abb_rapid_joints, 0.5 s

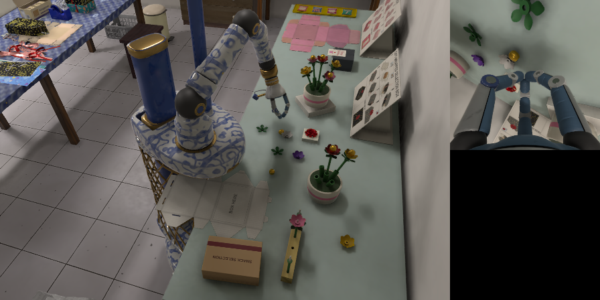R joints -91 50 11 99 -48 53 27, 107 449 66, 49 -9 -87, -26 94 -24, 3, tips 0 -11 145, 8 4 145, -7 4 145. Torso joints 594. Base. Camera 887 -537 1085, -55 45 -70, 67 74 -5
MoveAbsJ [-90.8,50.5,11.1,99.3,-48.0,53.4,27.2], vmax, fine, tool0;
g_MoveTo 3.0;
Set_thumb [0.0,-11.0,144.8];
Set_index [8.0,4.3,144.7];
Set_middle [-7.4,4.1,144.9];
Set_torso [593.6];
Set_base [0.0,0.0,0.0];

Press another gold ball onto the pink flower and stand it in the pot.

MoveAbsJ [-90.8,50.2,10.7,100.1,-48.0,52.5,29.1], vmax, fine, tool0;
g_MoveTo 14.3;
Set_thumb [0.0,-17.3,146.7];
Set_index [15.0,8.7,146.8];
Set_middle [-15.0,8.6,146.6];
